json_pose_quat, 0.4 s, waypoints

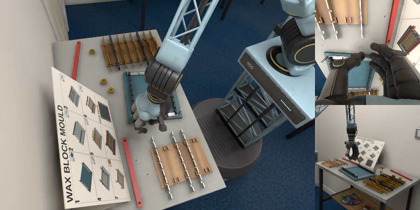R 634 -47 891, 8 -3 -100, 97 -23 9, 11, tips 0 -18 176, 30 16 178, 0 16 178, -30 16 178. Camera 836 243 1610, -32 -40 -86, -88 46 11
{"arm": {"position": [0.634, -0.047, 0.891], "rotation": [0.039, 0.784, 0.619, 0.023], "gripper": 0.011, "thumb": [0.000, -0.018, 0.176], "index": [0.030, 0.016, 0.178], "middle": [0.000, 0.016, 0.178], "ring": [-0.030, 0.016, 0.178]}}

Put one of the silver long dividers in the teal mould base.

{"arm": {"position": [0.647, 0.103, 0.880], "rotation": [0.039, 0.764, 0.644, 0.027], "thumb": [0.000, -0.018, 0.175], "middle": [0.000, 0.016, 0.177]}}
